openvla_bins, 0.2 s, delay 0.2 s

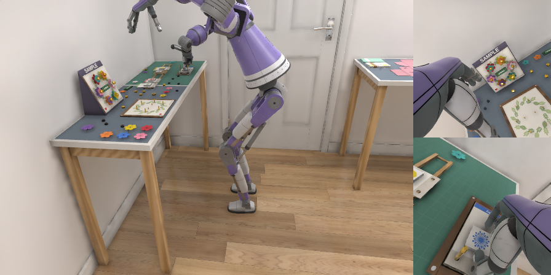R -143 -470 1970, -8 88 47, 19 -45 87, 28, tips 16 17 107, 16 77 107, 7 44 73, -10 40 65. L -256 -459 1215, 5 88 48, 99 3 -17, 96, tips 15 12 123, 21 -106 124, 4 -106 125, -13 -107 122. Base. Camera 1346, -5 -88 -48

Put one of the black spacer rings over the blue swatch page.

120 112 115 129 109 118 74 128 128 128 128 128 128 128 128 128 128 128 128 128 128 128 128 128 128 255 128 128 128 128 128 128 128 128 128 128 128 128 128 128 128
